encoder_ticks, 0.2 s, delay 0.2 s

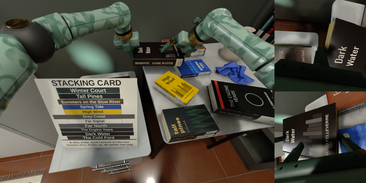R joints 97 21 -69 59 105 -77 40, 752 -91 866, 36 46 -81, 32 -88 -36, 110. L joints 110 15 -98 52 117 -82 69, 739 120 838, 26 -13 -96, 12 -98 16, 0. Torso joints 167. Base. Head 9 52. Camera 225 11 1190, 61 9 -78, 15 -99 0
3148,2285,1267,2718,3242,1174,2505,110,3303,2220,933,2641,3381,1112,2832,0,167,0,0,2048,2146,2635

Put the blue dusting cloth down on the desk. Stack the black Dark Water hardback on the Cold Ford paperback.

3136,2269,1254,2830,3219,1197,2587,110,3328,2381,923,2882,3352,1140,2926,0,167,0,0,2048,2145,2635
